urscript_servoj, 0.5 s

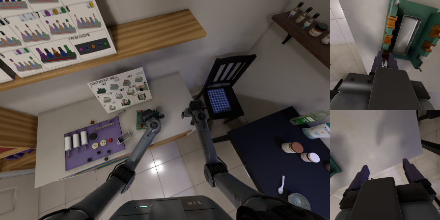R joints 6 -1 -5 86 0 -92 5, 469 -209 117, 0 0 -100, 0 -100 0, 94. L joints 9 -5 -32 80 62 -91 61, 426 85 111, 1 0 -100, 100 1 1, 18. Torso joints 632. Base. Camera 216 -4 940, 36 -2 -93, -6 -100 0
servoj([0.1090, -0.0098, -0.0874, 1.5036, -0.0049, -1.6130, 0.0928]) # right
rq_move(0) # right
servoj([0.1554, -0.0863, -0.5643, 1.4031, 1.0887, -1.5812, 1.0600]) # left
rq_move(206) # left
set_torso([0.632])
set_base([0.000, 0.000, 0.0000])

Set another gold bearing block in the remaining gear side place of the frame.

servoj([0.1094, -0.0102, -0.0879, 1.5028, -0.0047, -1.6125, 0.0932]) # right
servoj([0.1386, -0.1454, -0.4807, 1.3429, 1.0340, -1.4949, 1.0438]) # left
rq_move(255) # left
set_base([0.000, 0.000, 0.0002])
